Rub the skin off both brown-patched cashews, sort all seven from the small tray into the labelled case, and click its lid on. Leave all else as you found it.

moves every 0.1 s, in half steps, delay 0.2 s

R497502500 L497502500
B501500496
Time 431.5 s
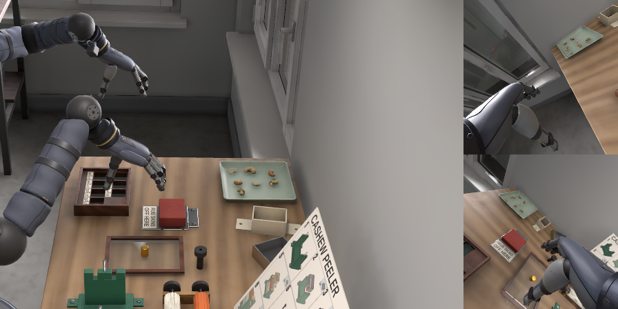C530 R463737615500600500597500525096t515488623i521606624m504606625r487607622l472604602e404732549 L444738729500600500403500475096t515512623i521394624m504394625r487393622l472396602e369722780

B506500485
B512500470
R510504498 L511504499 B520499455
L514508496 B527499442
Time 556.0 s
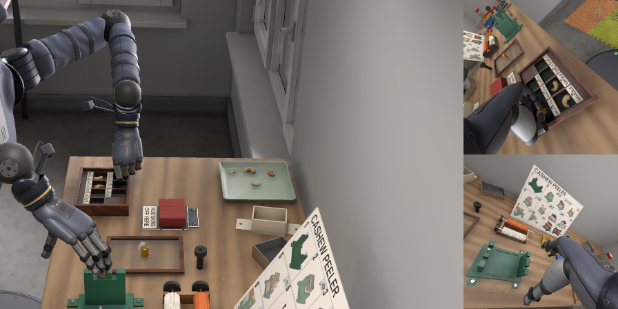C530 R446725529500600500597500477096t515488623i521606624m504606625r487607622l472604602e361725516 L449773677499598521492479598001t517466606i519444608m507455563r489457556l478458551e434704766

hold
hold
hold
hold
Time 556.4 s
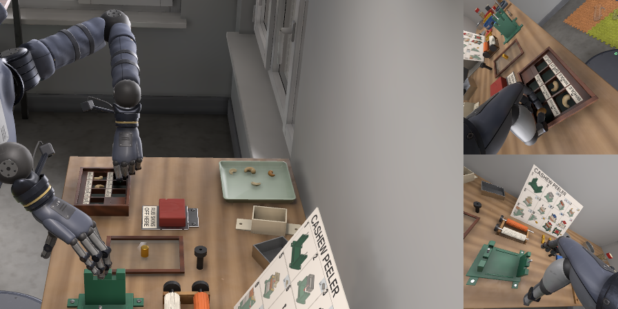C530 R446725529500600500597500477096t515488623i521606624m504606625r487607622l472604602e361725516 L449773677499598521492479598001t517466606i519444608m507455563r489457556l478458551e434704766

hold
hold
hold
hold
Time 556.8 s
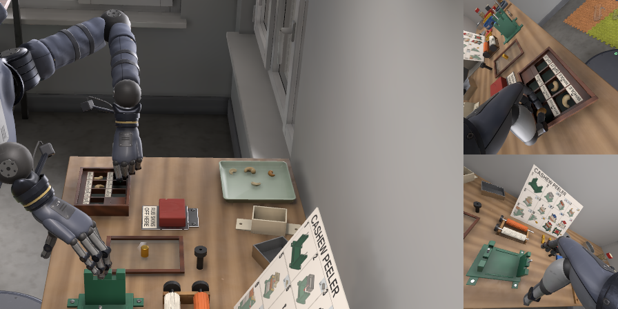C530 R446725529500600500597500477096t515488623i521606624m504606625r487607622l472604602e361725516 L449773677499598521492479598001t517466606i519444608m507455563r489457556l478458551e434704766

hold
hold
hold
hold
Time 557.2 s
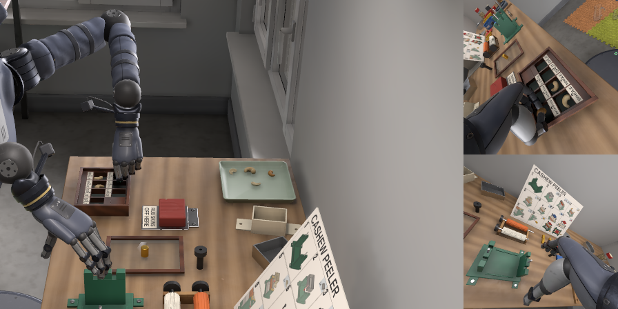C530 R446725529500600500597500477096t515488623i521606624m504606625r487607622l472604602e361725516 L449773677499598521492479598001t517466606i519444608m507455563r489457556l478458551e434704766

hold
hold
Lt501497499i501504498
Lt500499500i500501500
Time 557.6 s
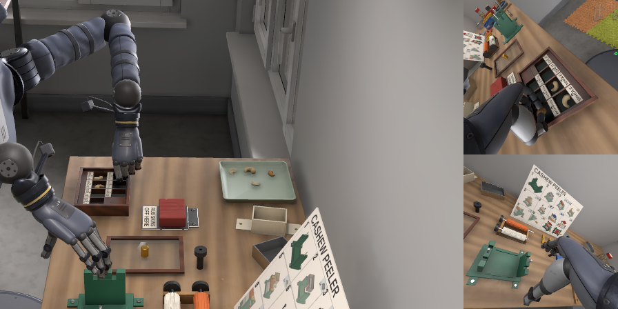C530 R446725529500600500597500477096t515488623i521606624m504606625r487607622l472604602e361725516 L449773677499598521492479598001t517466606i519444608m507455563r489457556l478458551e434704766

Lt500501500i500499500
Lt500503500i500497500
Lt500504501i500496500
Lt500506500i499493500m500501502r500501501l500501501
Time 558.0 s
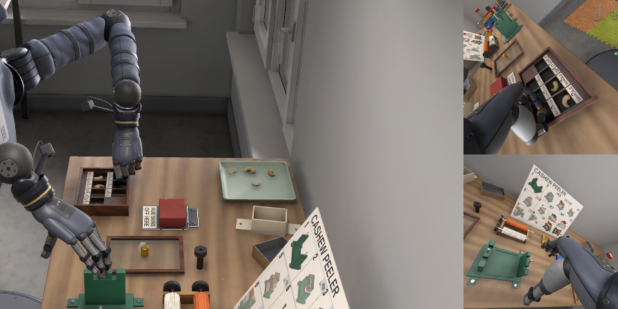C530 R446725529500600500597500477096t515488623i521606624m504606625r487607622l472604602e361725516 L449773677499598521492479598003t517467607i518443608m507455563r489457556l478458551e434704766

Lt500504500i499493500m500501505r500501502
Lm500502507r500502506l501502505
Lm499501507r500501504l501501504
Lt500499500m499500505r500501507
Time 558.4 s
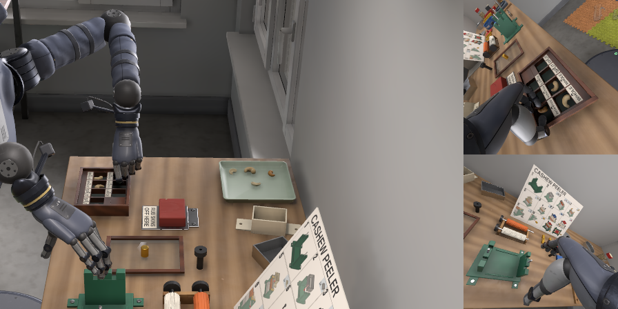C530 R446725529500600500597500477096t515488623i521606624m504606625r487607622l472604602e361725516 L449773677499598521492479598012t517473607i518436608m507456565r490458557l478459552e434704766

L502492501m500499503l500500502
L504472501500498500500r500501503
L522458505497488500500m500500501r500500502l500500502
L558460513494468500500m500500501e484488513
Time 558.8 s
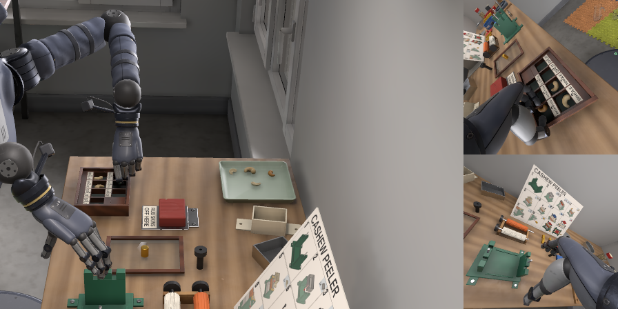C530 R446725529500600500597500477096t515488623i521606624m504606625r487607622l472604602e361725516 L449772677499598521492479598012t517472607i518434608m506457573r490460564l478460556e433704766

L591470520491450498500l501500502e485492511
L608484524490438497500e489498509
L613496526491434495500e499502502
L615500525491434495500e505502497
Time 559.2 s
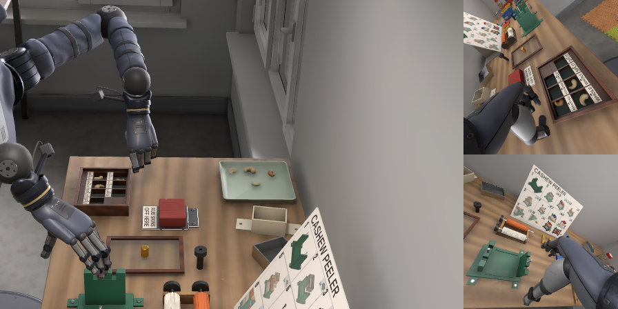C530 R446725529500600500597500477096t515488623i521606624m504606625r487607622l472604602e361725516 L460764679495599516472483594012t517472607i518434608m506456574r490460566l478460558e431702769

L615502525491434492500e512500489
L615502525492432491500e520496480
L614500524494432489500e526494472
L615500523496432489500e534494463
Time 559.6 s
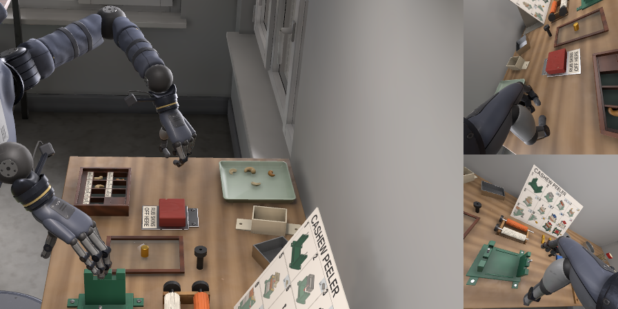C530 R446725529500600500597500477096t515488623i521606624m504606625r487607622l472604602e361725516 L484764684493600506430491571012t517472607i518434608m506456574r490460567l479461559e431702768

L615502523498432487500e540492453
L615502523498434487500
L615502523499434486500
L615500523500432487500
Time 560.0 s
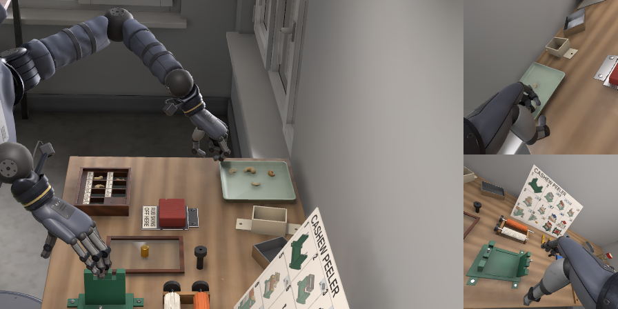C530 R446725529500600500597500477096t515488623i521606624m504606625r487607622l472604602e361725516 L509764690499600500404499528012t517472607i518434608m506456574r490460567l479461559e438700760

L611504521502438489500e552506415
L602512519503450490500e546508413
L585516515504464493500
L557516510501480496500
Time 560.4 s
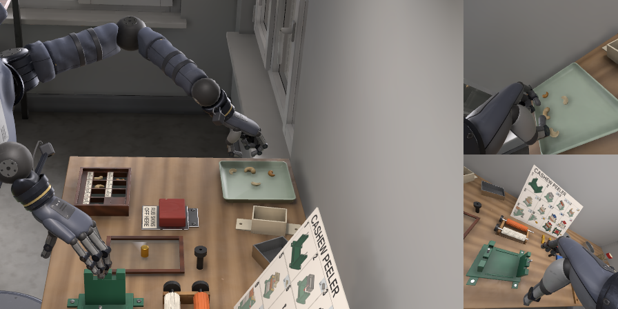C530 R446725529500600500597500477096t515488623i521606624m504606625r487607622l472604602e361725516 L534764695506600501402506481012t517472607i518434608m506456574r490460567l479461559e449701746

L533514505
L514508502
L503502500501500498500
hold
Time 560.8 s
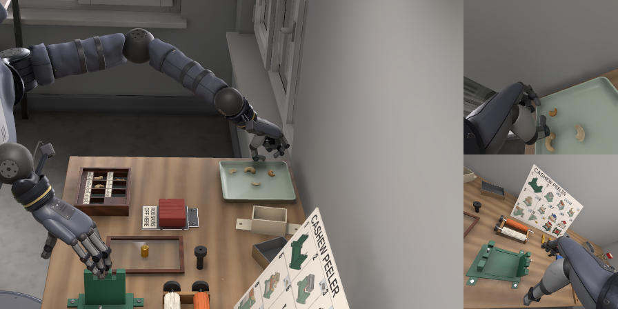C530 R446725529500600500597500477096t515488623i521606624m504606625r487607622l472604602e361725516 L547767698509600503407509464012t517472607i518434608m506456574r490460567l479461559e454705734

hold
L500500500
hold
hold
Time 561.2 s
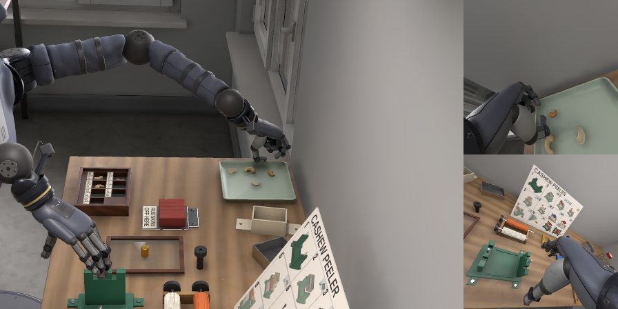C530 R446725529500600500597500477096t515488623i521606624m504606625r487607622l472604602e361725516 L548767698510599503407510464012t517472607i518434608m506456574r490460567l479461559e455705733

hold
hold
hold
hold
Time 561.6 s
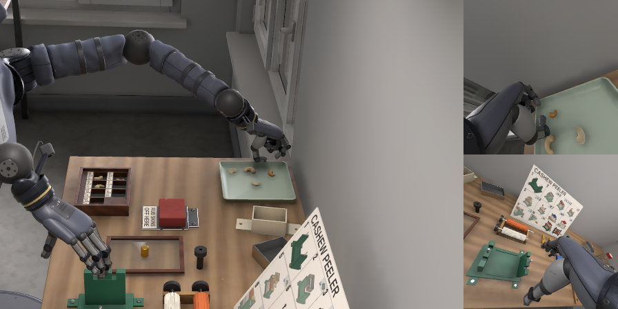C530 R446725529500600500597500477096t515488623i521606624m504606625r487607622l472604602e361725516 L548767698510599503407510464012t517472607i518434608m506456574r490460567l479461559e455705733

hold
hold
hold
hold
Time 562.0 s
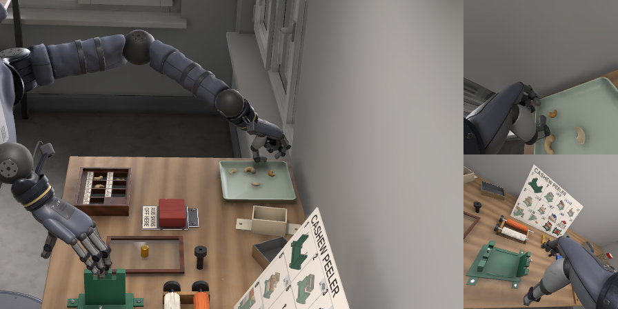C530 R446725529500600500597500477096t515488623i521606624m504606625r487607622l472604602e361725516 L548767698510599503407510464012t517472607i518434608m506456574r490460567l479461559e455705733

hold
hold
hold
hold
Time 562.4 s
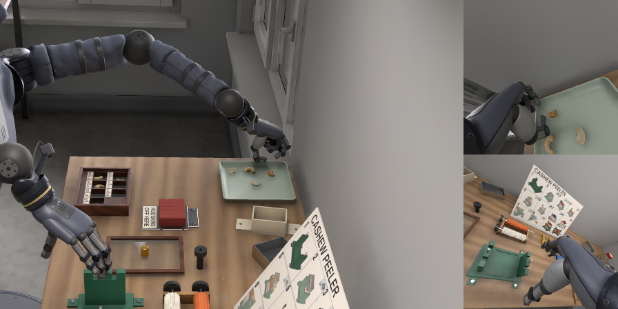C530 R446725529500600500597500477096t515488623i521606624m504606625r487607622l472604602e361725516 L548767698510599503407510464012t517472607i518434608m506456574r490460567l479461559e455705733

hold
hold
hold
L502520494
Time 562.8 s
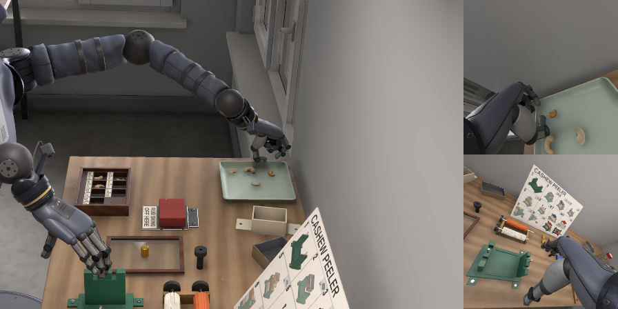C530 R446725529500600500597500477096t515488623i521606624m504606625r487607622l472604602e361725516 L548767698510599503407510464012t517472607i518434608m506456574r490460567l479461559e455705733

L505538488
L505544488
L502536494
L498530499
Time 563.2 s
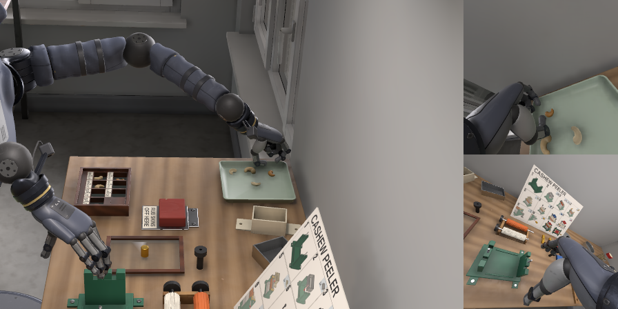C530 R446725529500600500597500477096t515488623i521606624m504606625r487607622l472604602e361725516 L548771697510599503407510464012t517472607i518434608m506456574r490460567l479461559e455707732

L500522500
L500514500
hold
hold
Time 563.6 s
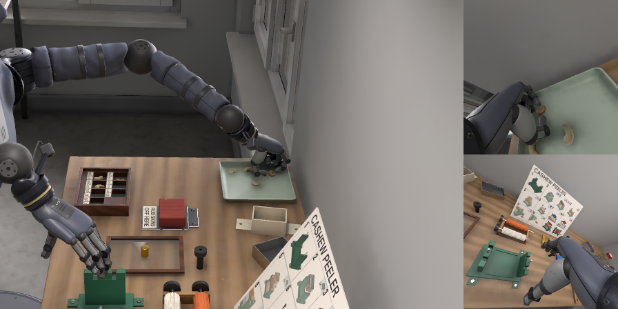C530 R446725529500600500597500477096t515488623i521606624m504606625r487607622l472604602e361725516 L548778696510599503407510464012t517472607i518434608m506456574r490460567l479461559e456711730

Lt501501500
hold
Lt501497500i500504500
L500502500500500503500t500496500i500505500
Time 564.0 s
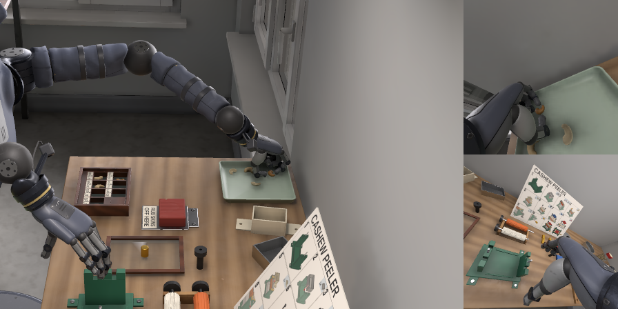C530 R446725529500600500597500477096t515488623i521606624m504606625r487607622l472604602e361725516 L548778696510599503407510464012t517472606i518434608m506456574r490460567l479461559e456711730

L500502500498500506500i500505499
L501502498496500507500t500497500i501506499
L502502501497500510500i501505500
L502502501497500510500t500498500i500505500
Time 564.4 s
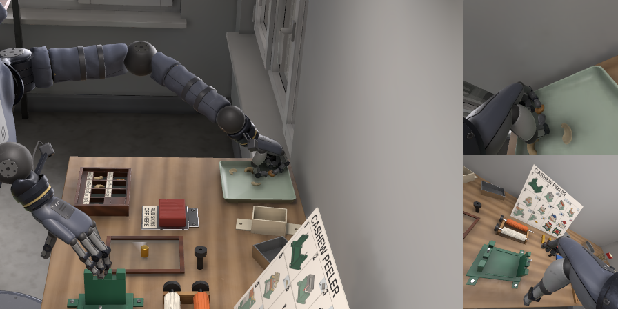C530 R446725529500600500597500477096t515488623i521606624m504606625r487607622l472604602e361725516 L548779696507600503407508464006t517469606i518438608m506456574r490460567l479461559e456711730

L502500501498500509500t500502500i500501500
Lt500499499i500502499m500500499r500500499
L498502499499500502500t501496498i501503498m500500497r500500497l500500498
Lt501494497i501504497
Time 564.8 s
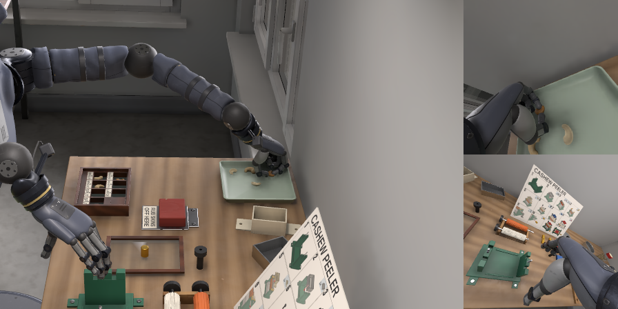C530 R446725529500600500597500477096t515488623i521606624m504606625r487607622l472604602e361725516 L548779696501600500407501464003t517468606i518443608m506456574r490460567l479461559e457712728

Lt501496498m500500497r500500497l501500497
Lt501495498i501506498m500500497r500500497
Lm500500497r500500497l501499498
Lm500500497r500500497l500499498
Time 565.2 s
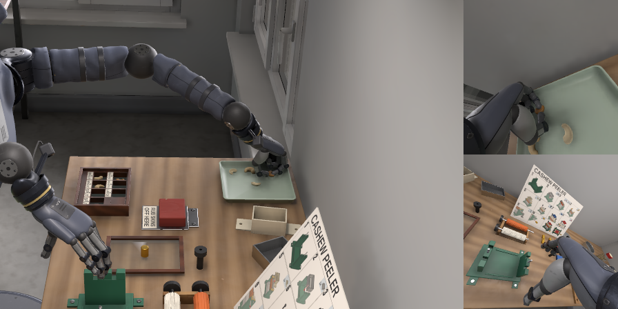C530 R446725529500600500597500477096t515488623i521606624m504606625r487607622l472604602e361725516 L548779695500600500407500464001t518466605i519443607m507456571r490460564l479460557e457712728

Lt500495498m500500497r500500497l500500498
Lm500500497l500500498
Lm500500497r500499497l500499498
hold
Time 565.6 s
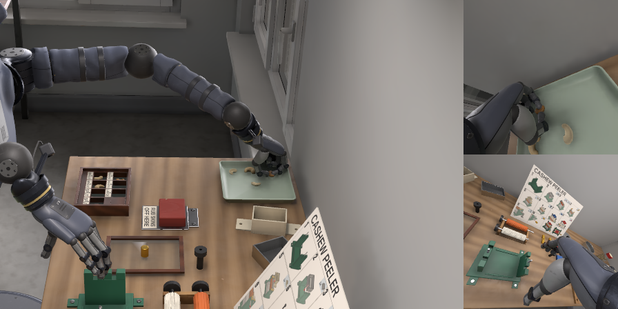C530 R446725529500600500597500477096t515488623i521606624m504606625r487607622l472604602e361725516 L548779695500600500407500464000t518465605i519444607m507456567r490460560l479460554e457712728

Lm500499498l500499498
hold
Lr500499499
hold
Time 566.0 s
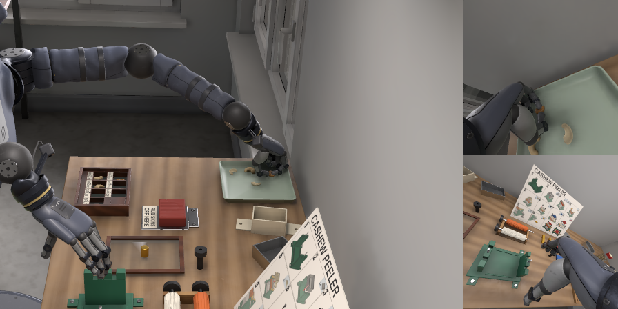C530 R446725529500600500597500477096t515488623i521606624m504606625r487607622l472604602e361725516 L548779695500600500407500464001t518465606i519444607m507455563r490459557l478458551e457712728

hold
Li501506497r500499499
hold
hold
